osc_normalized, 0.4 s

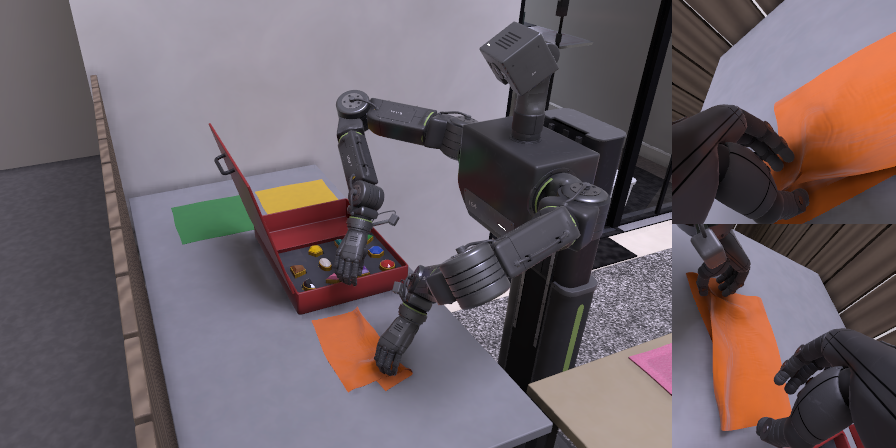R 408 -117 117, 1 0 -100, 71 71 1, 31, tips 13 17 104, 18 61 105, 4 61 105, -11 61 103, -23 63 92. L 417 92 19, 1 0 -100, -93 -36 -1, 26, tips 13 -21 104, 18 -60 105, 3 -60 105, -10 -62 102, -23 -63 92. Base. Camera 876 946 951, -31 -80 -51, -93 37 -2

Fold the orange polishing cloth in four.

[0.000, 0.000, 0.000, 0.000, 0.000, 0.000, 0.24, 0.000, 0.000, 0.000, 0.000, 0.000, 0.000, 0.000, 0.000, 0.000, 0.000, 0.000, 0.000, 0.000, 0.000, 0.000, 0.005, -0.002, -0.005, -0.001, 0.002, 0.010, 0.23, 0.000, 0.000, 0.000, 0.000, 0.000, 0.000, 0.000, 0.000, 0.000, 0.000, 0.000, 0.000, 0.000, 0.000, 0.000, 0.000, 0.000, 0.000]
